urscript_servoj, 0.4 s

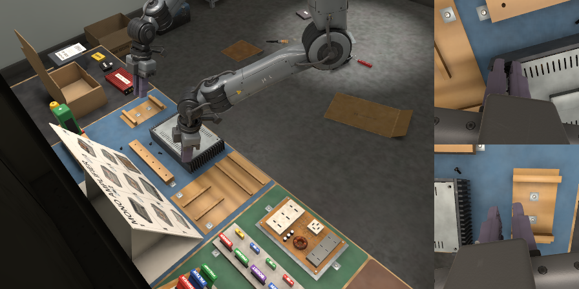R joints -35 1 -3 108 -3 -53 -5, 275 -208 132, 34 7 -94, 20 -98 -1, 17. L joints -7 15 -42 84 -3 -58 21, 312 81 66, 20 -8 -98, -43 -90 -2, 8. Torso joints 767. Base. Camera 645 677 868, -40 -53 -75, -74 66 -7
servoj([-0.6117, 0.0148, -0.0595, 1.8822, -0.0528, -0.9237, -0.0956]) # right
rq_move(210) # right
servoj([-0.1157, 0.2550, -0.7271, 1.4678, -0.0567, -1.0128, 0.3673]) # left
rq_move(233) # left
set_torso([0.767])
set_base([0.000, 0.000, 0.0000])

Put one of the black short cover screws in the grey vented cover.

servoj([-0.1137, 0.2530, -0.7288, 1.4562, -0.0547, -1.0030, 0.3665]) # left
rq_move(241) # left
